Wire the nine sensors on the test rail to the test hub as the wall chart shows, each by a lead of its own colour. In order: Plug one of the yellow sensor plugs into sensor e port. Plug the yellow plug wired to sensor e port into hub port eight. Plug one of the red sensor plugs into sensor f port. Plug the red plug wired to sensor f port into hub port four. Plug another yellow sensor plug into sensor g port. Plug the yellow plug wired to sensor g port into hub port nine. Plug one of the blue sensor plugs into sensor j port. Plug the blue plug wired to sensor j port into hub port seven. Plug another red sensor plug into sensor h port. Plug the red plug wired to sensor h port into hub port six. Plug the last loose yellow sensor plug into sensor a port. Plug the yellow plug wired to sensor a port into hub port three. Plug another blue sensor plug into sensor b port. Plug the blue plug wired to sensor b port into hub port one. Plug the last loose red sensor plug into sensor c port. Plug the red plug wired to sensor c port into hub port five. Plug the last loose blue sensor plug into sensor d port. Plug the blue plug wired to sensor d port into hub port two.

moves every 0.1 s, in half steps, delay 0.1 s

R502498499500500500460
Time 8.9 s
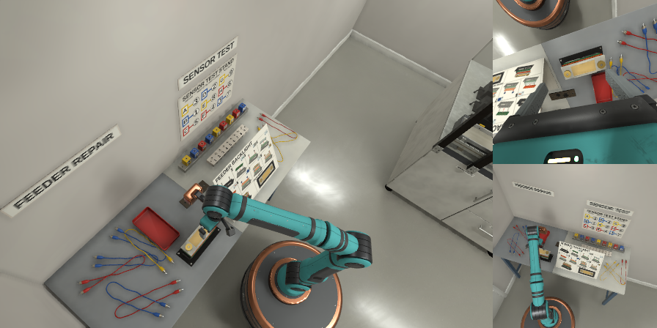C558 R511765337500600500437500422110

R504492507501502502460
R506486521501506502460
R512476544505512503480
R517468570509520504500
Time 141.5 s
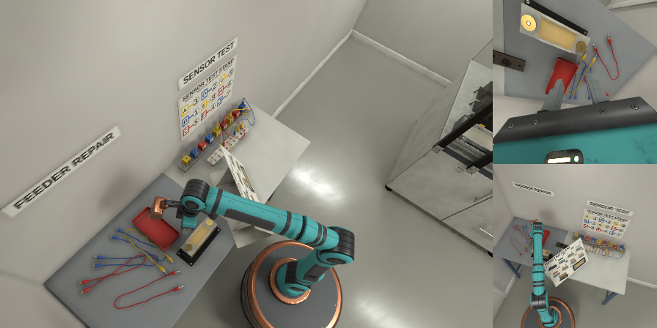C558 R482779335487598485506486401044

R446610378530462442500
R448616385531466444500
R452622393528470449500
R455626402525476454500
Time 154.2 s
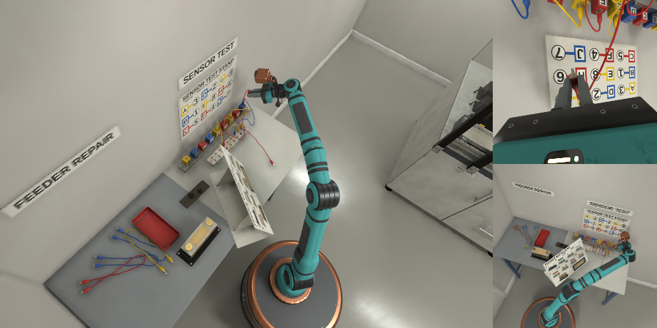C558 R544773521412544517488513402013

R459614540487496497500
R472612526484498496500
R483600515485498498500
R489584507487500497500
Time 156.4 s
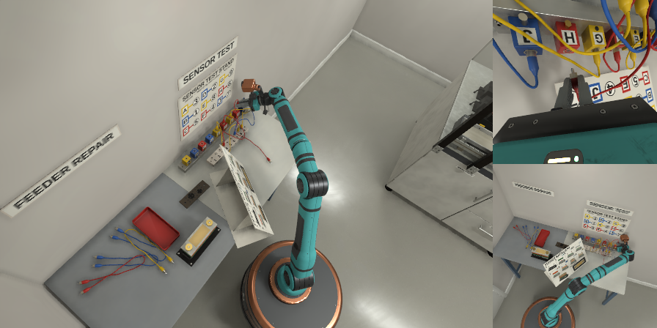C558 R535804530413548508491500400013

R499532498
R499528498
R499522496
R499518496
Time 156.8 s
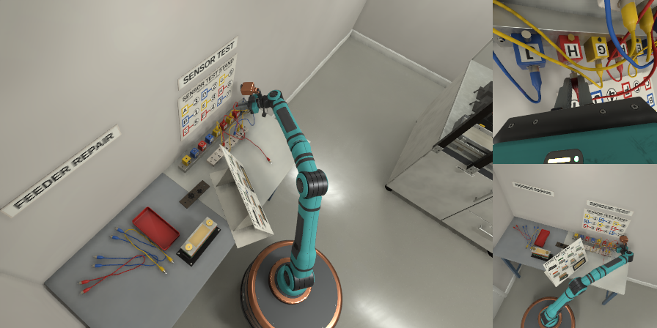C558 R534811530413548508491500400013

R501514496
R501514498
R501514498
R499518498
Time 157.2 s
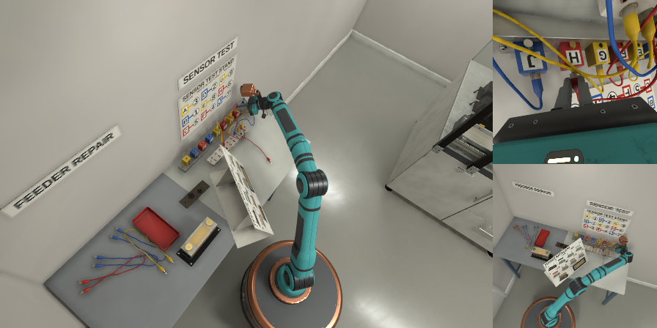C558 R534813530413548508490500400013

R499520498
R499522496
hold
hold
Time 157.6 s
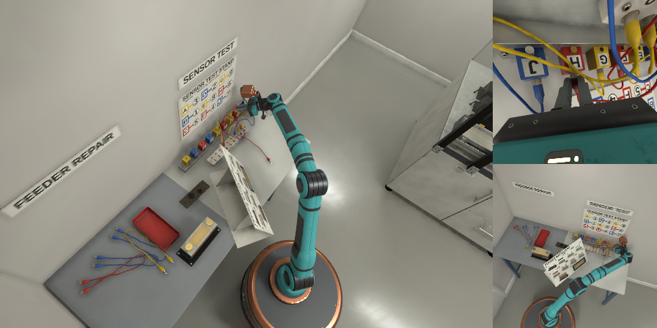C558 R534815530412547508490500400013

hold
R499504496499498496515
R499498498499498496508
R505488497
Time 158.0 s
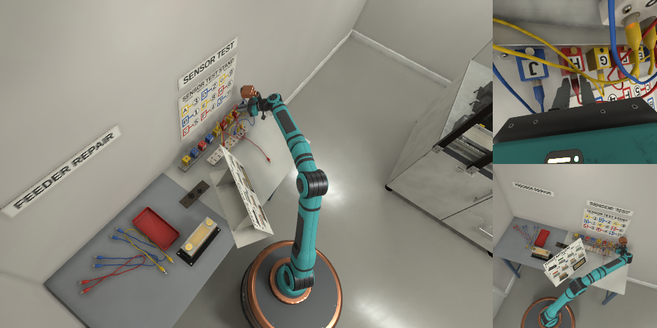C558 R534816530412547508490500400023

R517474493
R531466494502502499500
R544456492504504499500
R555432489506506498500
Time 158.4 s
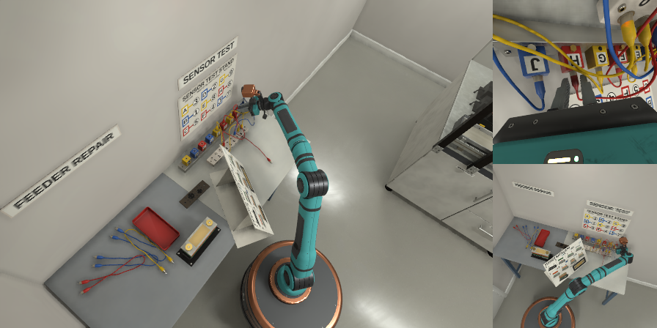C558 R537813530413548508491500400021

R561412481505506495500
R564404460496506486500
R561412436484506473523
R560438409470506458500
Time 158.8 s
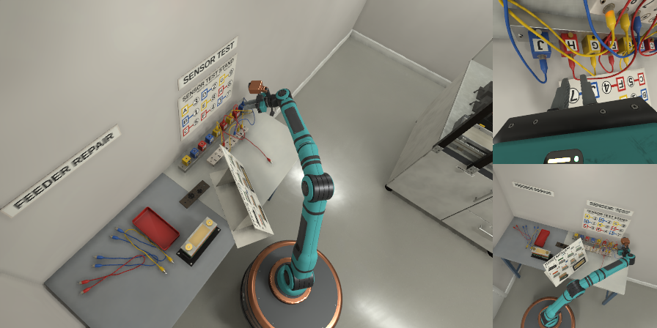C558 R545803528414550512488502401021

R562462392459510447500
R564488383453516440500
R565506381450522437500
R564518383451526434500
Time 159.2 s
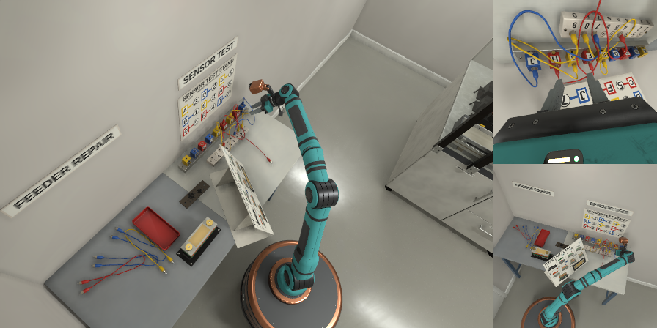C558 R555796511431572503481485403044

R563526388455528431500
R562530392457530431500
R559534395460532430500
R556536400464536429500
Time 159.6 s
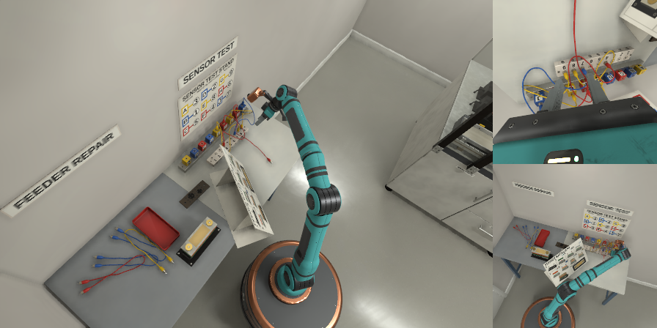C558 R564800495458590491460473413044

R555538404468536428500
R552542409472536427500
R552548416474536426500
R548556419478534427500
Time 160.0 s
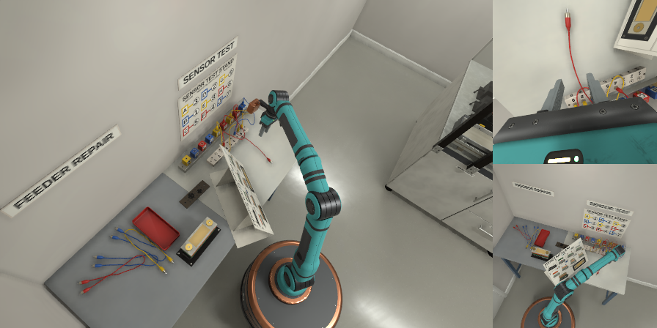C558 R572806481490597480435478427044

R548564423479532429500
R541574431479524439500
R534580441479516454500
R523574456481508470500
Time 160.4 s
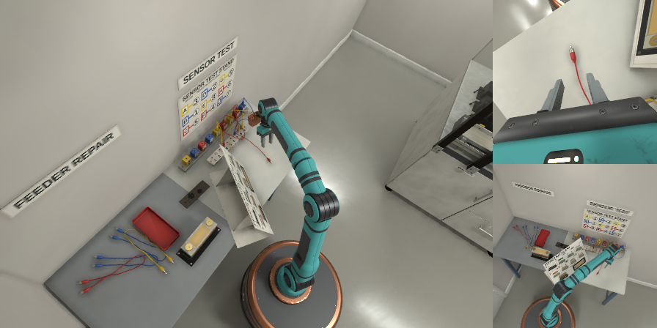C558 R579816470519593468420496440044

R516558469485504483500
R509536481
R505518488
hold
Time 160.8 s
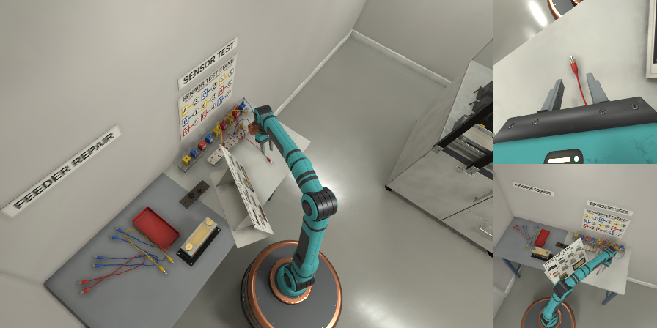C558 R581825466527588461418500443044

hold
R499500498
hold
hold
hold
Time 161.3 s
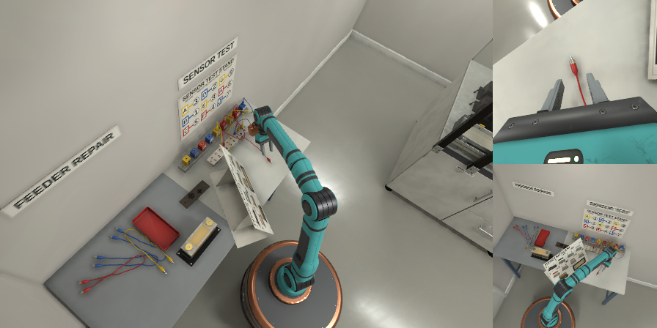C558 R581826465527588460418500443044

R508510485500488500483
R516522473500480500500
R522532465500478500500
R524536465
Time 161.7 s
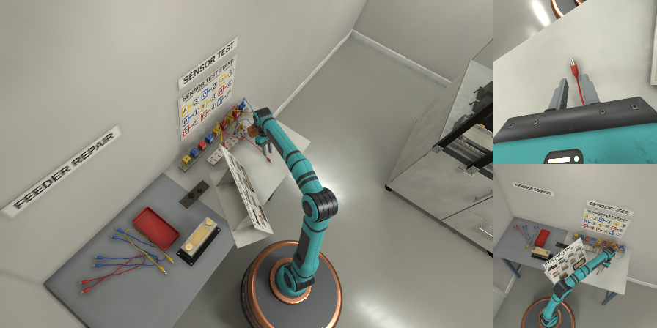C558 R583828463530587462421500438027

R521534471
R517530479
R510522485
R506516490
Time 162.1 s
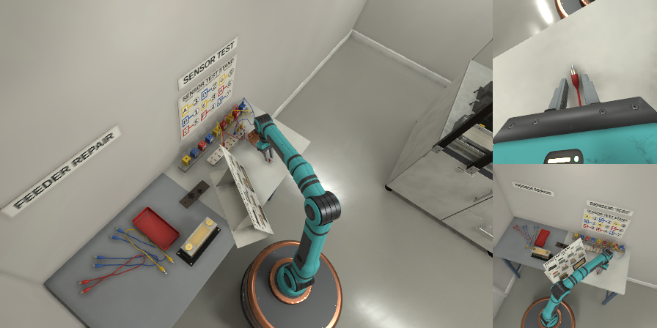C558 R585833460531587463424499435027

hold
R501504496500500500473
hold
hold
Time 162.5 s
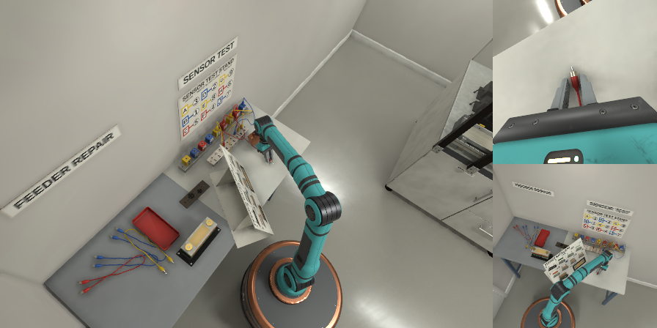C558 R586835459531587463424500435021

hold
R499496498
R499482498504500501500
R496464501509500504500
R487442506517498516500
R476428511523496531500
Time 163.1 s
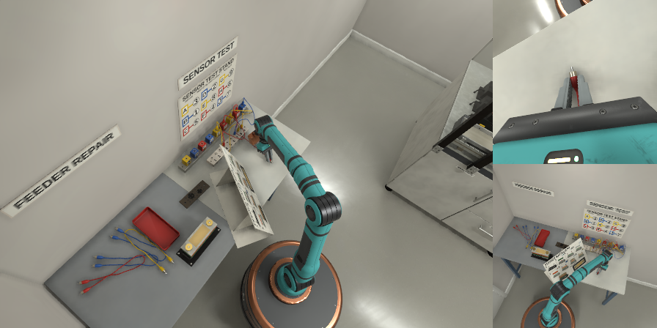C558 R586835459531588464424500435013

R462430519528490548500
R446436523531486560500
R433448528533482568500
R426456532536480571500
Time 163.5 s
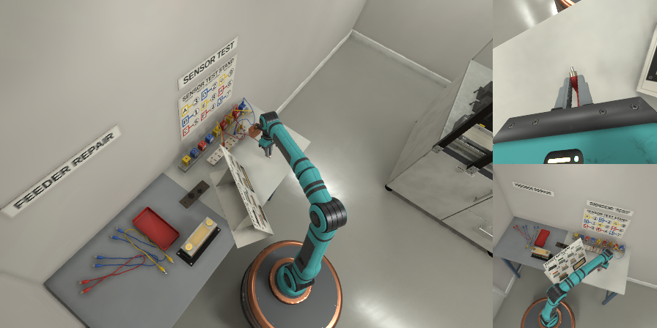C558 R581824461514596477428494431013

R419458536538480573500
R415458537543482573500
R409456539546484572500
R408454541550488571500
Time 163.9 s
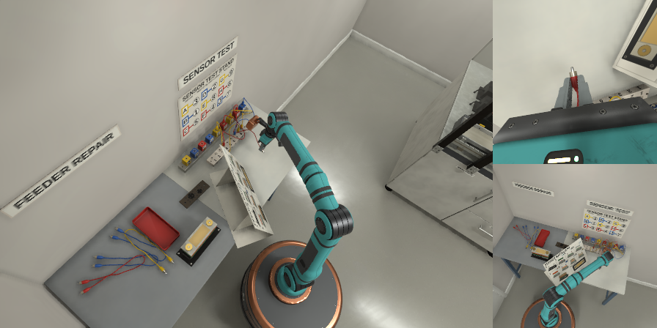C558 R571819466485598492438484423013

R402450543554492570500
R397446547558496567500
R391444550561502564500
R390446554562510560500
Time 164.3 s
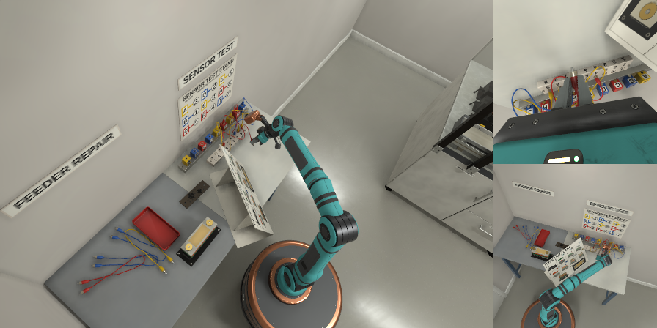C558 R557812473450586513450484415013

R393460556560516552500
R401480554551522542500
R417516547534520528500
R434544539521518515500
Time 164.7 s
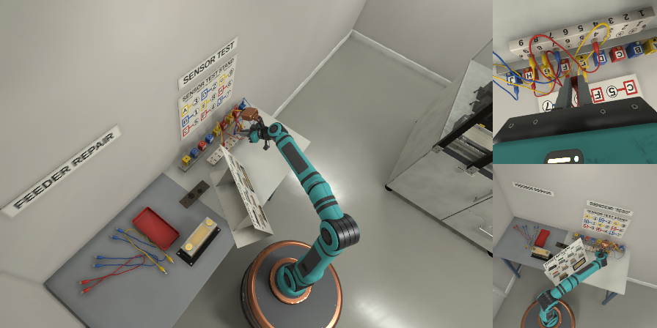C558 R538805482428556541449497414013

R457556524508512506500
R475552513501506502500
R488536503
R496520499
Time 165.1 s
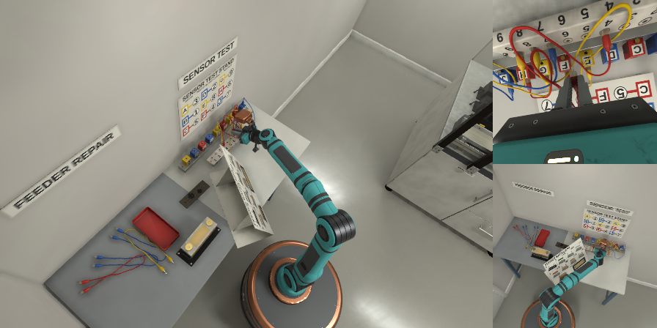C558 R530812487428548551442500418013

hold
hold
hold
hold
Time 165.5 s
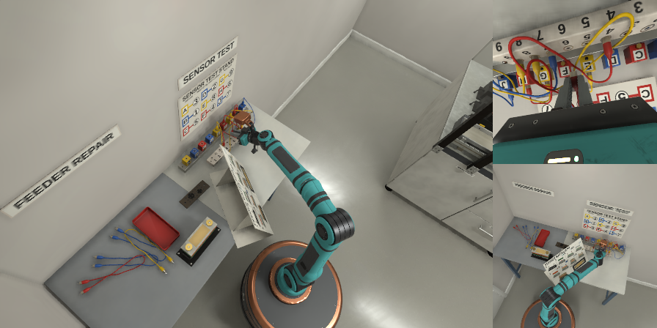C558 R529815487428548550442500418013

R500498492
R501500487
R502504483
R503512481
R502524485
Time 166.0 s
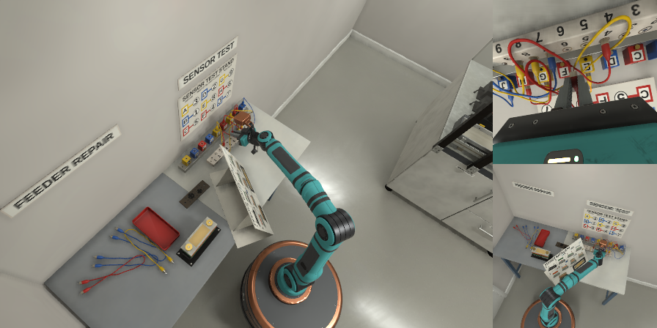C558 R529815486428548550442500418013

R502532491
R501534496
R500532500
R499524504
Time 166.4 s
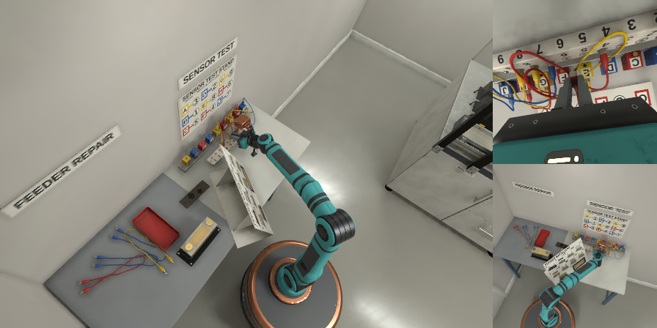C558 R530819485428548550442500418013

R497514511
R495506514
R497502513
R498502509
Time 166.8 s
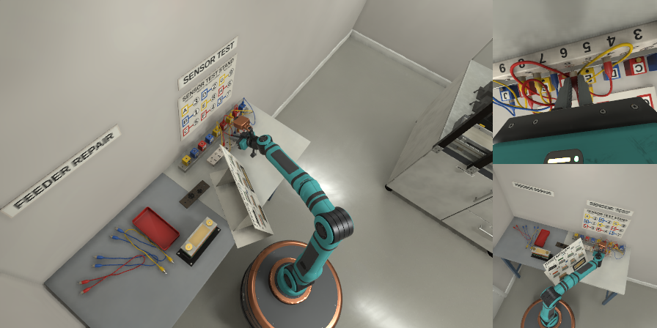C558 R529823486428548550442500418013

R499504502
R500506500
R499510498
R499514498
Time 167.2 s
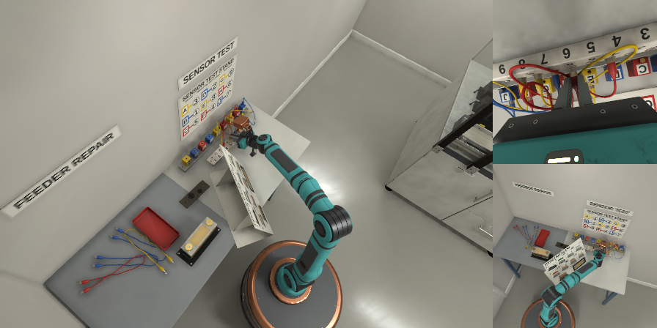C558 R529823488428548550442500418013

R499516498
R499520498
R499520498
R499518498
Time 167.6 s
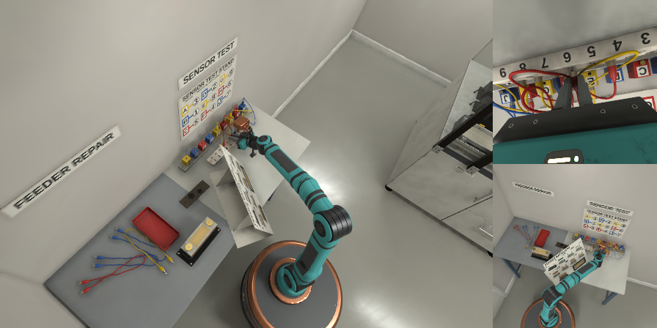C558 R529825488428548551442500418013

hold
hold
hold
R500506500497500497514
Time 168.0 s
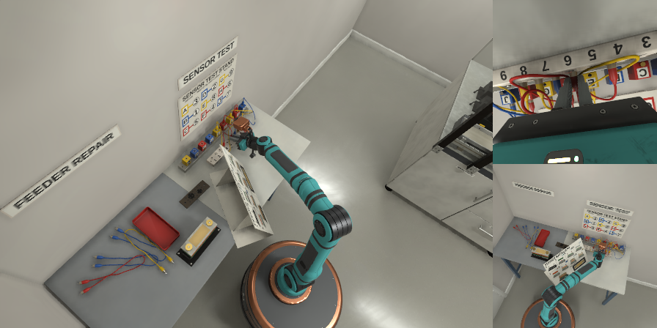C558 R529826488428547551442500418013

R499498498497500497508
R507484494
R513478488
R524468481502502499500
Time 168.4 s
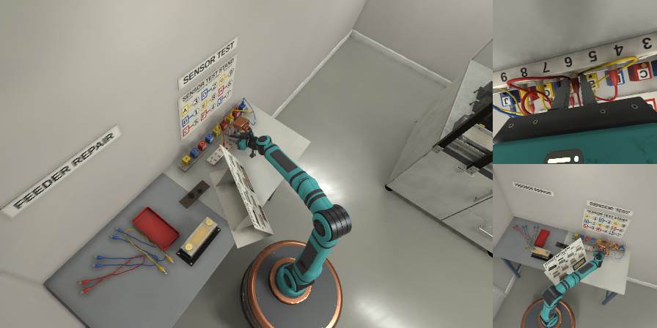C558 R529826488428548550442500418021

R533458475504502501500
R537432467509502504500
R537408461512502505500
R531376454510498506500
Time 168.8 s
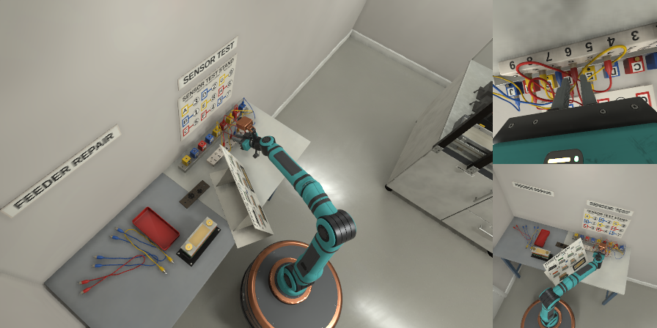C558 R534820484429547552442501419021

R521352447507494502539
R511338439501490496500
R502332431493488489500
R496336424487490483500
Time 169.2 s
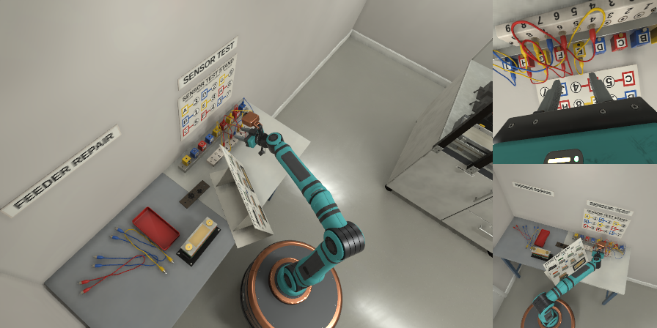C558 R537799477427544551444503417060

R495340419483494476500
R493346411481502470500
R492350403482508465500
R492358392486518462500
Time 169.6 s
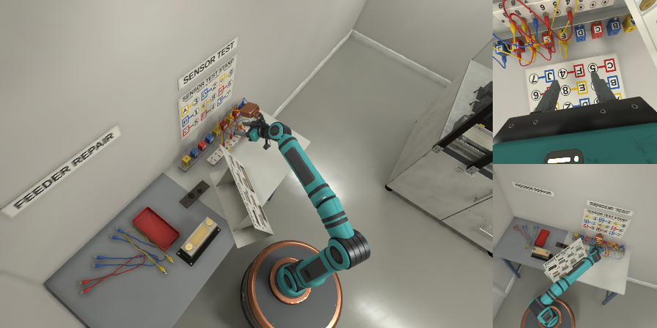C558 R535775465431557545447503415060

R492366384490526463500
R491376374494534464500
R491388366497540466500
R489402358502544468500
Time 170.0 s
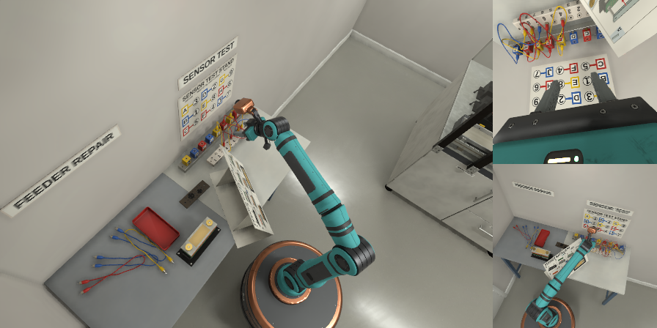C558 R534758450447570547440508421060

R489418352507548471500
R487444352512548476500
R488466354518548481500
R486494357522546482500
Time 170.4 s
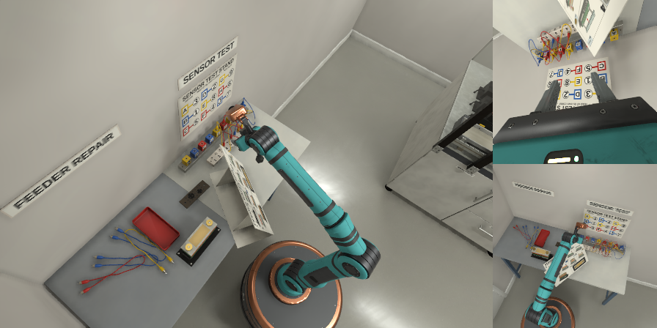C558 R531744426474576560424521439060

R487524361528544480500
R487554367530538480500
R488580377528528480500
R492594392521516480500
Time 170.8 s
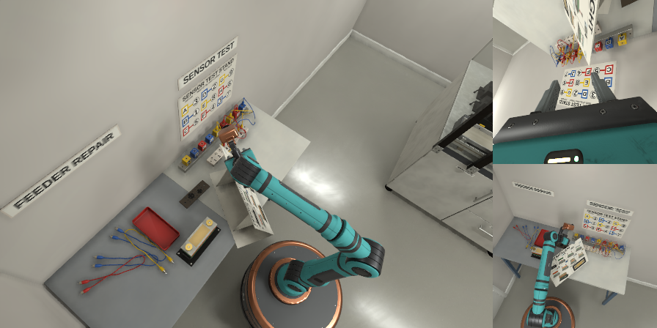C558 R529747405496568573415536462060

R496598416513506480500
R500592440505500482500
R503574464500498485500
R507552479497498490500
